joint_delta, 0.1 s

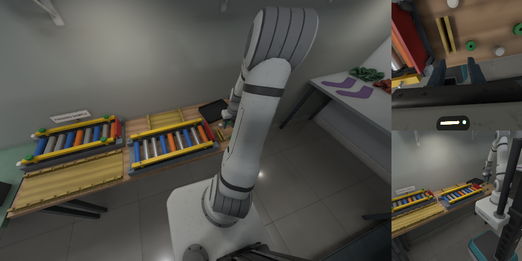R joints 29 22 125 1 33 -24, 426 -199 130, 0 0 -100, -9 -100 0, 40. Torso joints 522. Base. Camera -5 129 740, 59 -17 -79, -28 -96 0

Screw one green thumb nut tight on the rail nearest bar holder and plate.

R543554487491458408500 B500500500
